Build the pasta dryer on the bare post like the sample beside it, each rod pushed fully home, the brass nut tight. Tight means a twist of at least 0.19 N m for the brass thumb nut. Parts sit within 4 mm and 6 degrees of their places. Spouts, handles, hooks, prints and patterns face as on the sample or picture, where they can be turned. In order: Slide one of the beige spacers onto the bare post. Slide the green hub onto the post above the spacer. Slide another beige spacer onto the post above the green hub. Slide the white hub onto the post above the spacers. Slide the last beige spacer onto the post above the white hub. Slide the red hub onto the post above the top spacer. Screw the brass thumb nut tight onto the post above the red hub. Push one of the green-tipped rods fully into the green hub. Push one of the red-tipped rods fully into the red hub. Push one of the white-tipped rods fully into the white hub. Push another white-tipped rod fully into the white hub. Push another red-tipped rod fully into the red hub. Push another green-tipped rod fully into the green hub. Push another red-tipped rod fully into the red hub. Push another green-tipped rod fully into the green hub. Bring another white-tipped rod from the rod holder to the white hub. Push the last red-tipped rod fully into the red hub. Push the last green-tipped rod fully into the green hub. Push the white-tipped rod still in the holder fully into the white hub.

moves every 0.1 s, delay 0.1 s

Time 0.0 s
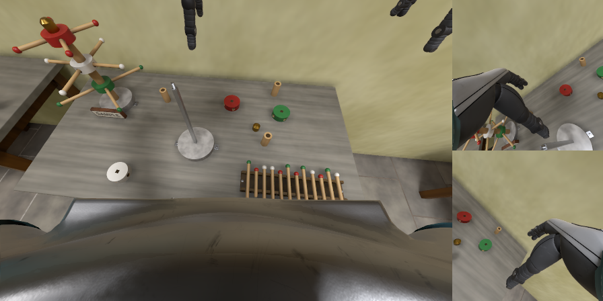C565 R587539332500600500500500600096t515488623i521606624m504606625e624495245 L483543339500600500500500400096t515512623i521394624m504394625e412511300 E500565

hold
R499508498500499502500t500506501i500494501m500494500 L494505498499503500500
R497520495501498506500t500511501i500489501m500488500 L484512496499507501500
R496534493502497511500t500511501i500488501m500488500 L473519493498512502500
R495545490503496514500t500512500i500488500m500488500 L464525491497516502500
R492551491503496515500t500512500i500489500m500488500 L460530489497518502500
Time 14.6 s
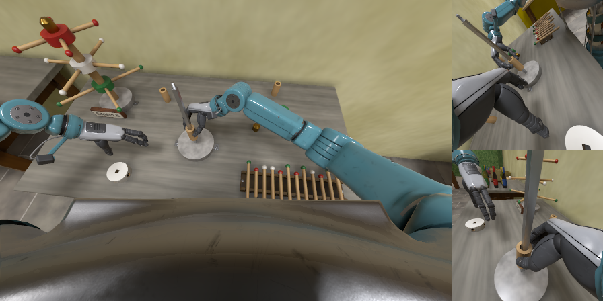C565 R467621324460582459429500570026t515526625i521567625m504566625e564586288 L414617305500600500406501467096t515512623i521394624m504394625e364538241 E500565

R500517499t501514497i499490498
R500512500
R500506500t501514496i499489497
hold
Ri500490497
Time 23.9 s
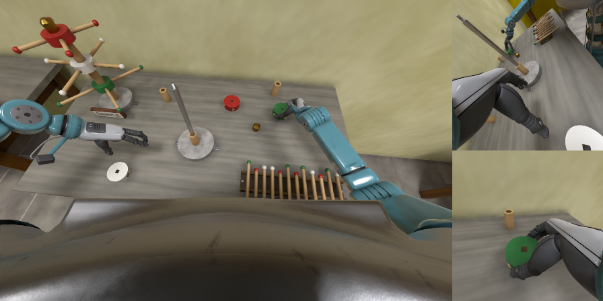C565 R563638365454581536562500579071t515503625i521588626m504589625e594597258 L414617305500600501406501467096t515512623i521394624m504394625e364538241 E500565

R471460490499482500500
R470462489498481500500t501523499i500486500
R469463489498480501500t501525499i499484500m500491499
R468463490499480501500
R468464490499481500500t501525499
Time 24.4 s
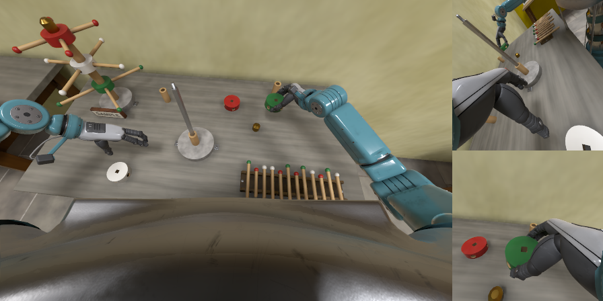C565 R548617359445582518534502594071t515503625i521588626m504589626e602589264 L414617305500600501406501467096t515512623i521394624m504394625e364538241 E500565

R469464489499481500500t501528498i500483499m501490499
R469465489499481500500t501529498i500482499
R469465489499481500500
R468465488500481500500
R468464488500481500500t501528498
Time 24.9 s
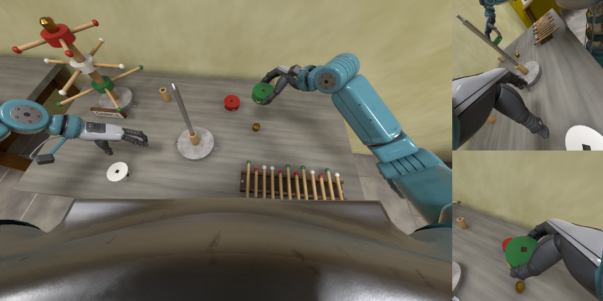C565 R531598352443582497499503600070t515503625i521588626m504589625e602581275 L414617305500600500406500467096t515512623i521394624m504394625e364538241 E500565

R469465487500481500500
R469466487500481500500
R469466488500481501500
R468467488500481501500
R467468487501481500500
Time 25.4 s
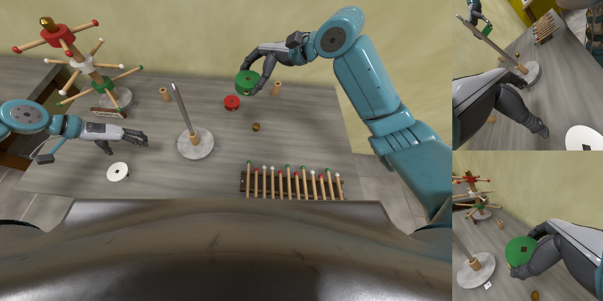C565 R514579344448582478464503593070t515503625i521588626m504589625e595574288 L414617305500600500406500467096t515512623i521394624m504394625e364538241 E500565

R466469487501481500500
R465471487500481501500t502527498i499483499m500490499
R464474486500481501500
R463476486500482501500
R461479486500482501500
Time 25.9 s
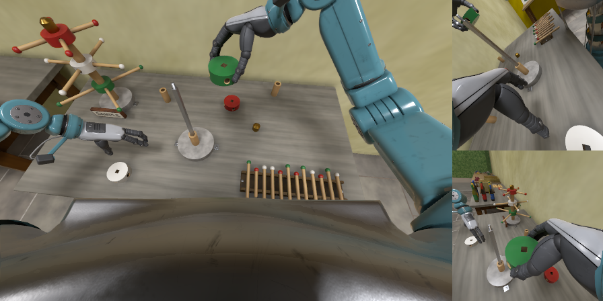C565 R496563336459583461434502575070t515503625i521588626m504589625e580565300 L414617305500600500406500467096t515512623i521394624m504394625e364538241 E500565

R459482485500482501500
R458486485499482502500t502525499i500484499m500491499
R459491486499482502500
R465497488500485502500t501525499
R474503491500489501500t501524499i500485499e478491501
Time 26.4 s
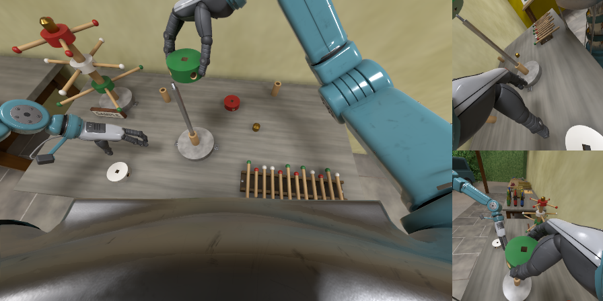C565 R474555327473581449412501548070t516503625i521588626m504589625e559555306 L414617305500600500406500467096t515512623i521394624m504394625e364538241 E500565

R485505495500494501500e490494501
R495503498t500523499m500492499
Rt500522499i500486500
Rt500521499i500487500
Rt500520500m500493499
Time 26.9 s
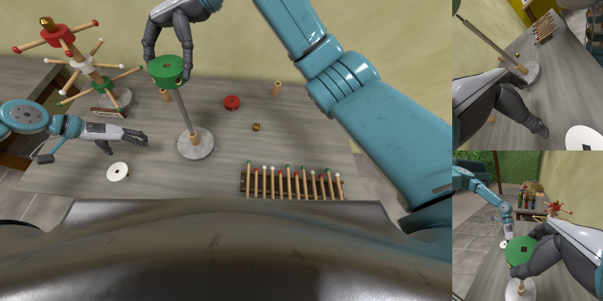C565 R467556324477581446407500538071t516503625i521588625m504589625e552553307 L414617305500600500406501467096t515512623i521394624m504394625e364538241 E500565

Ri500488500
Rt500519500
Rt501520500i500487500
Rt501522500i499486500m500492500
Rt501522499
Rt501523499
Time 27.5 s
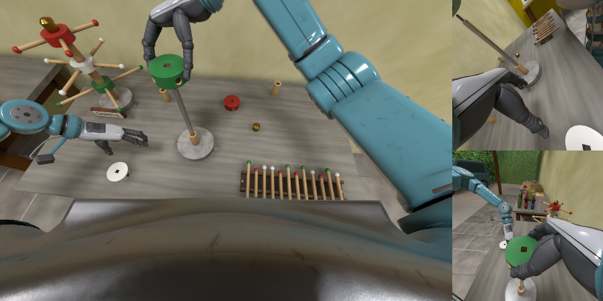C565 R467556324477581446408499538071t515503625i521588626m504589625e553553307 L414617305500600501406501467096t515512623i521394624m504394625e364538241 E500565

R499503500501500499500t501526499i500483500m500490499
R498507500502500499500i500483499
R497511500502500499500
R498516500t501528498i500482499
R500518500t501528498
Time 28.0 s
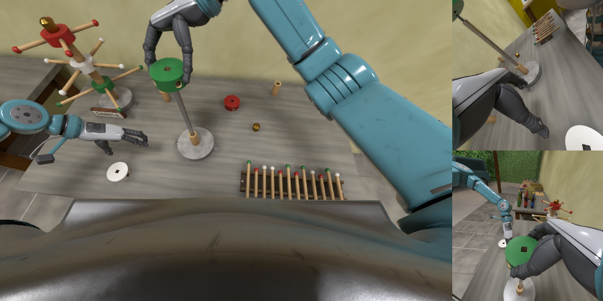C565 R467559324478582448408500538070t515503625i521588626m504589625e552554306 L414617305500600501406501467096t515512623i521394624m504394625e364538241 E500565

R501518500t501527498i500483499
R500521500t501526498i499484499
R500527500
R500536500t501524499m500491499
R500542500t501522499i500485500
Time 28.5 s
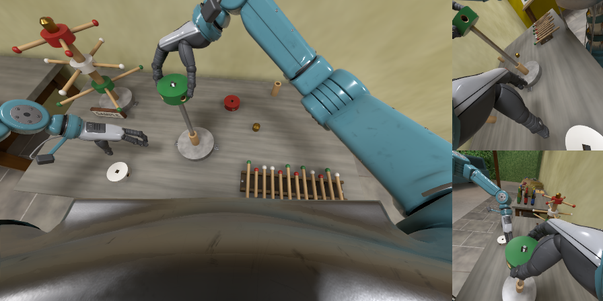C565 R466571324478582448408500538070t515504625i521588626m504589625e554561304 L414617305500600501406501467096t515512623i521394624m504394625e364538241 E500565

R500546499t501520500i500487500m500492499
R500547499t501519500i500488500m500493499
R500548500t501518500
R500548499t501521500i500487500
R500547499t501522499i500486499m501492499
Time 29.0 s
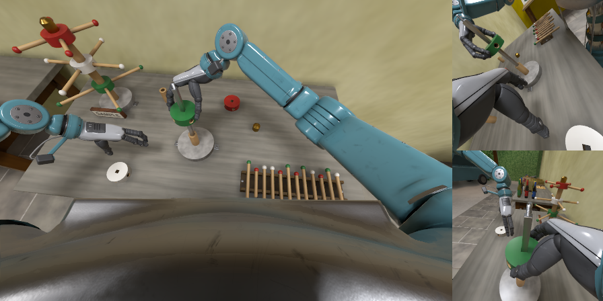C565 R466595324478582448408500538071t515503625i521589626m503589625e554573298 L414617305500600500406501467096t515512623i521394624m504394625e364538241 E500565

R500544499
R500537499t501522499
R500527499t501521500i500486500e498505496
R500519499t501518500i500488500m500492500
R500513500t501516500i500489500m500493500
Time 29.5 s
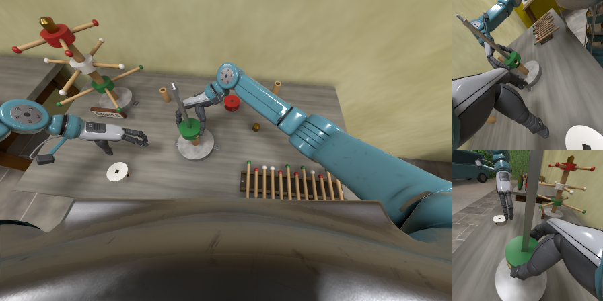C565 R466616324478582448408500538071t515504625i521589625m504589625e553579294 L414617305500600500406501467096t515512623i521394624m504394625e364538241 E500565

R500508499t501517500
R500503499i500488500
Rt502518500
hold
hold
Rt500509500i500494500m500496500 L501501505499496499500t500495501i500505501m500506500
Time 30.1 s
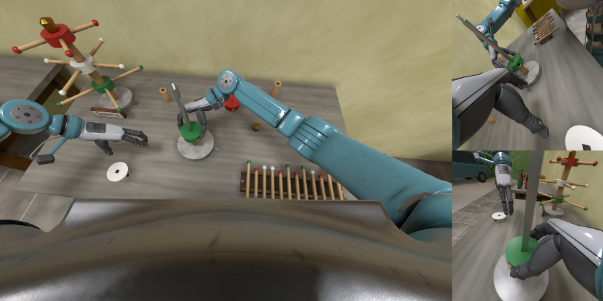C565 R466620324478583448408500538071t515503625i521589625m504590625e552580293 L414617305500600500406501467096t515512623i521394624m504394625e364538241 E500565

Rt499500500i499500500m500499500 L501501511498491497500t500489501i500511501m500511500
Rt500499500i500501500m500501500 L502502517497487495500t500489501i500512501m500512500
Rt500499500i500501500m500502500 L502502521496484494500t500487500i500512500m500512500
Rt500498500i500502500m500502500 L502502523496483494500t500488500i500511500m500512500
R500499501t500498500i500503500m500503500 L501502522497483494500t500488500i500511500m500512500
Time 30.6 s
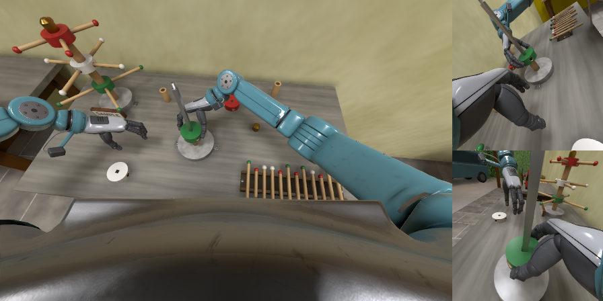C565 R466620324478583448408500538075t515501625i521591625m504592625e552580293 L416618313509600496415505447072t515497624i521410626m504409625e365540245 E500565

R502490506t500491500i500511500m500510500 L502502522497482494500t500495500i500502500m500502500
R505481512i500508501 L501502523497482494500t501481498i500511499m500506499e503503512
R509477515501500500500i500506500 L501502523497482494500t500497500i500503500m500504500e503501512
R513477515502499500500 L500501524498482495500t500489499i500509499m500506499
R524483509503497499500 L500501523498482495500t499506500i500498500m500501500
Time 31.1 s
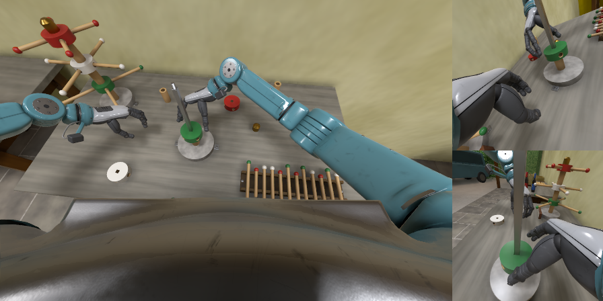C565 R469613329478583449408499538094t515492624i521602626m504602625e553577296 L417619325521598495438509422046t516482624i521422625m504420625e366542251 E500565

R535489505506496499500 L499501523498482495500
R545497501508495499500 L498501524498482495500m500499501
R549502499509494498500 L498501524498482495500
R550506499510494498500 L498500525498482495500
R550508500511494498500 L498501525498482495500
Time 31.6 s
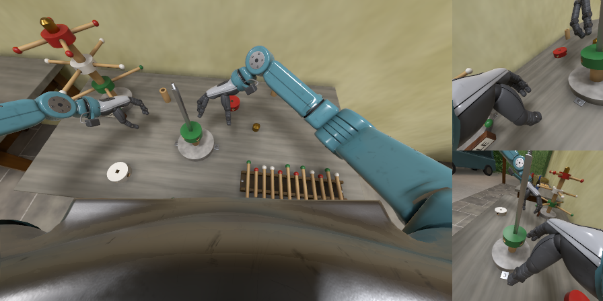C565 R494610332485591461404496529094t515492624i521600626m504602625e573578294 L416619340533594500471510405051t515486624i521420625m504420625e369544258 E500565

R549511499512494497500 L496502525498482495500
R549512499513494497500 L496504525498482494500
R549511496514494496500 L494506527499481494500e508501518
R548508492514493496500 L493508528499481494500
R546505487513493496500e541494477 L493509529499482493500
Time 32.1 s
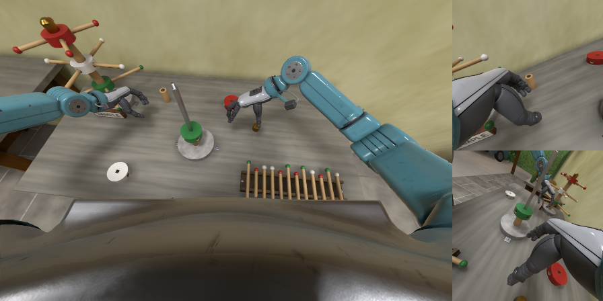C565 R518616331493598482402496518094t515492624i521600626m504602625e590579287 L414621353540591509502509400051t515486624i521420625m504420626e371544265 E500565

R543502485512493496500 L491512529499482492500
R534501486510495496500 L489515530499482492500
R523501490507496497500 L489517531499482492500
R511500495 L490517532499483492500
R503500499 L492517531500484493500
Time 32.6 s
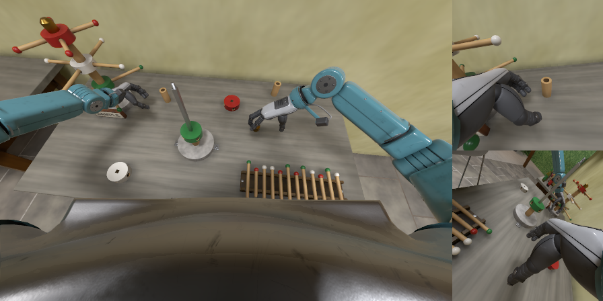C565 R536617326500600500400500508094t515492624i521600626m504602625e608576275 L410628369549585521535504406051t515486624i521420625m504420626e378553273 E500565

L496513527500487494500
L500509520500491496500
L502503511500495498500
R500500500
L499500501
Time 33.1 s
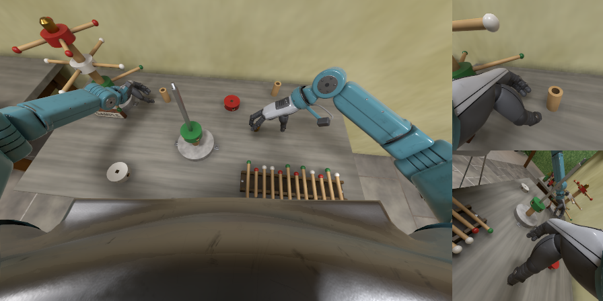C565 R537617326500600500400500508094t515492624i521600626m504602625e608575274 L409633380551581529550500414051t515486624i521420625m504420626e387561281 E500565

hold
hold
hold
hold
L509499505t500499500i500501500m500501499
L519498511m500501499
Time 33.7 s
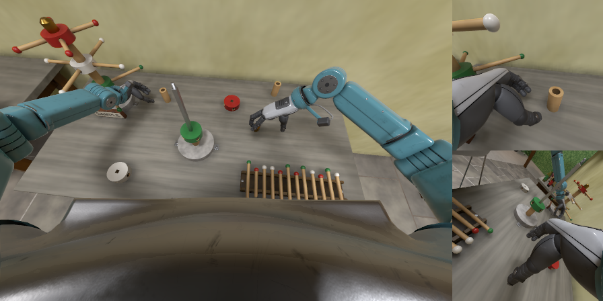C565 R537617326500600500400500508094t515492624i521600626m504602625e608575274 L409633380551581530550500414051t515486624i521420625m504420626e387561281 E500565

L527500516m500501500
L529503518
L523508514
L515511509
L507508504
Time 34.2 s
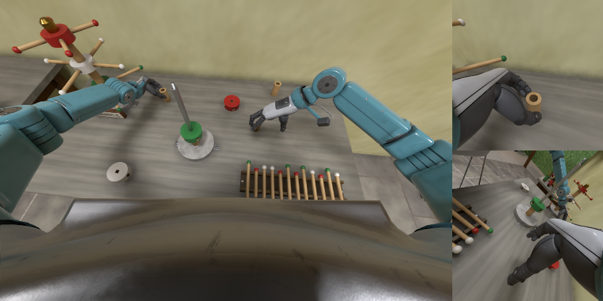C565 R537617326500600500400500508094t515492624i521600626m504602625e608575274 L423635388551581529550500414049t515485624i521421625m504421625e398566288 E500565

hold
hold
hold
L500501500t500495500i500505500m500506500
Lt500489500i500511500m500511500
L500500500t500488500i500512500m500511500
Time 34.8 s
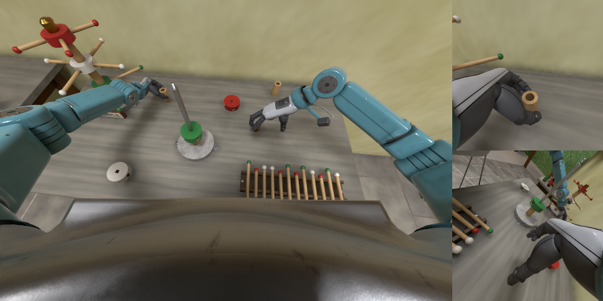C565 R537617326500600500400500508094t515492624i521600626m504602625e608575274 L423636388551581529550500414044t515483624i521424625m504424625e399567289 E500565

Lt500498500i500501500m500501500
Lt501494499i500503499m500502499
Lt501488497i500507498m500504498
Lt501485497i500510498m500506499
hold
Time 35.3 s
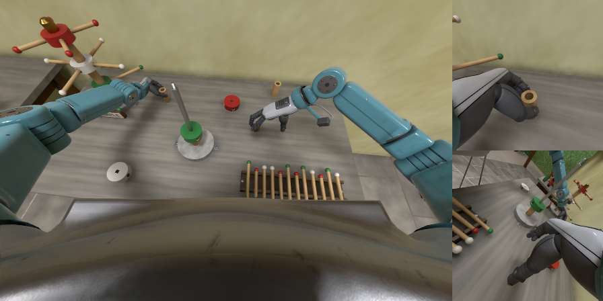C565 R537617326500600500400500508094t515492624i521600626m504602625e608575274 L423636388551581529550500414025t515473623i521433625m504431625e399566289 E500565

Lm500506498
Lt501488497i499509498m500507498
Lt501487497
hold
hold
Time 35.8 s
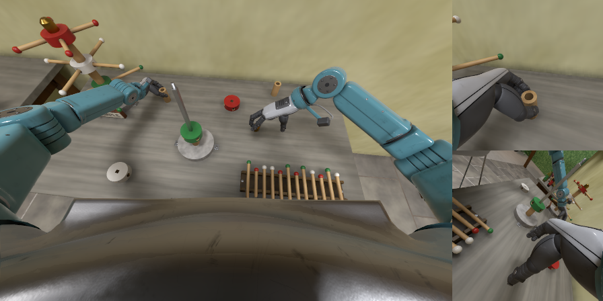C565 R537617326500600500400500508094t515492624i521600626m504602625e608575274 L423636389551581530550500414024t515473624i521434625m504433625e399566289 E500565

hold
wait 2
L497495499
L493485496
L484482491e478487490
L473489485e475486486
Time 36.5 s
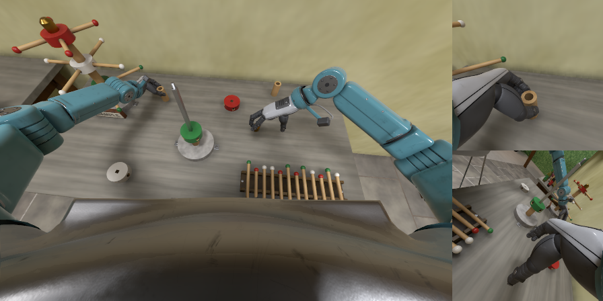C565 R537617326500600500400500508094t515492624i521600626m504602625e608575274 L421632387551581530550500414024t515473624i521434625m504433625e397565287 E500565

L469496481e476489484
L471500481500501500500
L478498480500503500500
L489490477500506500500
L501480473500509500500
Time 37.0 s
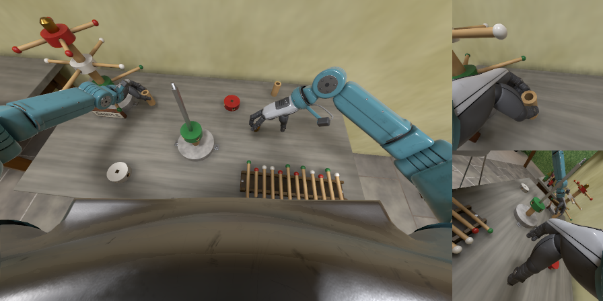C565 R537617326500600500400500508094t515492624i521600626m504602625e608575274 L407630377552581528548500412024t515473624i521434625m504433625e385559279 E500565

L510472468500512501500
L517466466499515501500
L522464466499516501500
L525463468499516500500
L526463469499517500500
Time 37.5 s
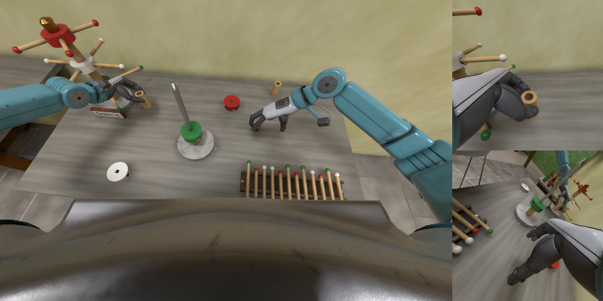C565 R537617326500600500400500508094t515492624i521600626m504602625e608575274 L414613360555582515526501403024t515473624i521434625m504433625e373547267 E500565

L526462470500518500500
L526461472500518500500
L526459474499518500500
L527458476499518500500e497487494
L527458478499518500500
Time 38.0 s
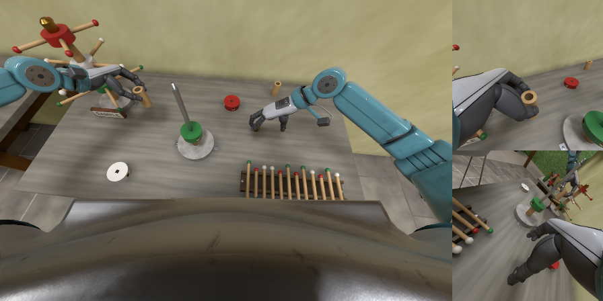C565 R537617326500600500400500508094t515492624i521600626m504602625e608575274 L428593344556582497494500400024t515473624i521434625m504433625e368540258 E500565

L527457479499518500500
L528457481499519500500
L528456483500519499500
L529457484500518499500
L530458484499517499500
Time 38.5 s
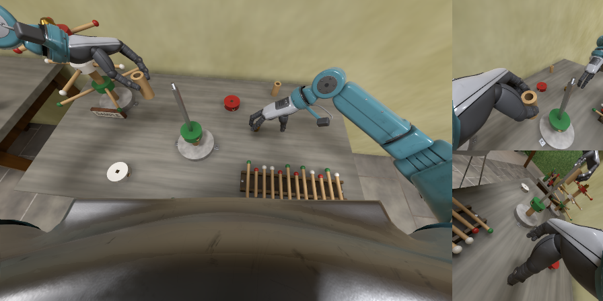C565 R537617326500600500400500508094t515492624i521600626m504602625e608575274 L443570333552582478461500408024t515473624i521434625m504433625e368535259 E500565

L532458486499517499500e511487524
L534459489499516499500
L535464492499515499500
L533471493499513498500
L526484495499510498500
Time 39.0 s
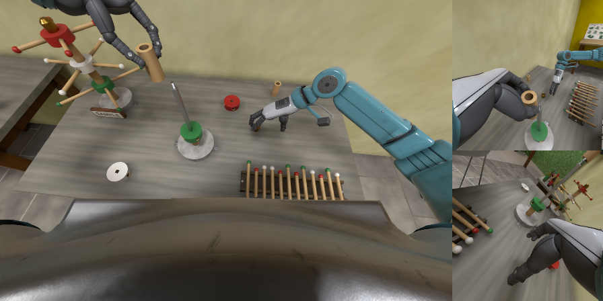C565 R537616326500600500400500508094t515492624i521600626m504602625e608575274 L460549325544582463436499423024t515473624i521434625m504433625e375529272 E500565

L517500497500507499500
L509507499
L503505499t500486496
hold
hold
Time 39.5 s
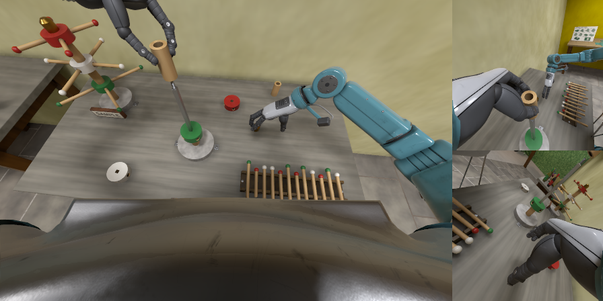C565 R537616326500600500400500508094t515492624i521600626m504602625e608575274 L467548324542581459430500429024t515473624i521434625m504433625e379528279 E500565

hold
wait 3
L500503500501501501500
L500506499503501502500
L500511498
L500514499502499501500
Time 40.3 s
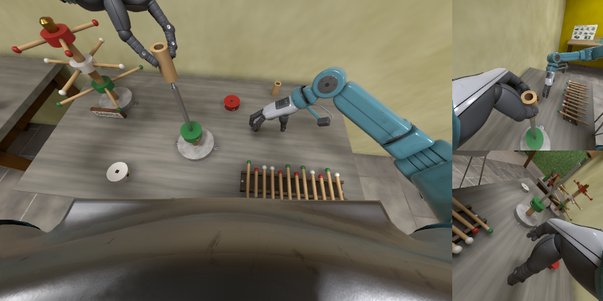C565 R537616326500600500400500508094t515492624i521600626m504602625e608575274 L467549324540582460429500429024t515473624i521434625m504432625e379528278 E500565

L500516500
L500517500500500500500
L500520500e498505498
L500523500e498506498
L500529500e498509497
